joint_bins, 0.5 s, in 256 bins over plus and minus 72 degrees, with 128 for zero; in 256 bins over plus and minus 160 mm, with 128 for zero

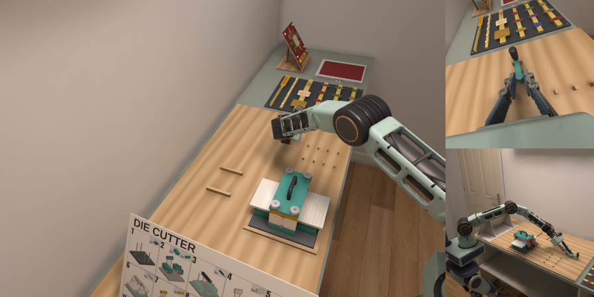R joints 32 70 -7 63 -71 37 -67, 543 -590 859, 1 -79 -61, -100 -1 0, 19. Torso joints 377. Base. Camera 343 437 1657, 35 -67 -65, -90 -43 -4

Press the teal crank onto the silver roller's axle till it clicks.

149 111 159 131 158 140 80 0 128 128 128 128
